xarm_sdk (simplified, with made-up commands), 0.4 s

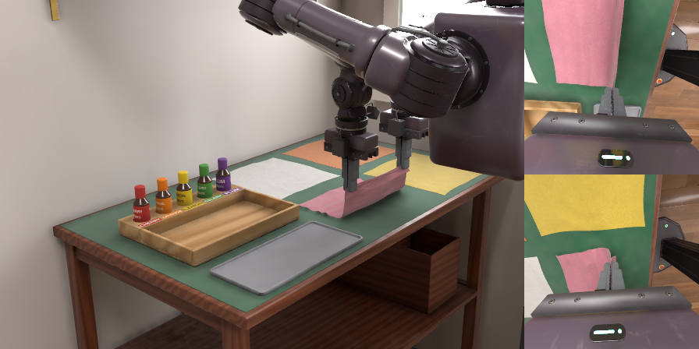R 358 -199 79, 0 0 -100, -100 5 0, 2. L 367 2 79, 0 -1 -100, -100 4 0, 2. Base. Camera -446 1172 598, 64 -70 -33, -74 -67 -3
right.set_servo_cartesian([357.8, -199.1, 79.1, -179.8, -0.2, -92.6])
right.set_gripper_position(16)
left.set_servo_cartesian([367.0, 2.0, 79.1, -179.9, -0.4, -92.5])
left.set_gripper_position(15)
base.move(0.0, 0.0, 0.0)

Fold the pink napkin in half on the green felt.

right.set_servo_cartesian([324.4, -197.9, 45.5, -179.9, -0.2, -92.6])
right.set_gripper_position(0)
left.set_servo_cartesian([333.3, 4.1, 45.9, -179.9, -0.3, -92.5])
left.set_gripper_position(9)
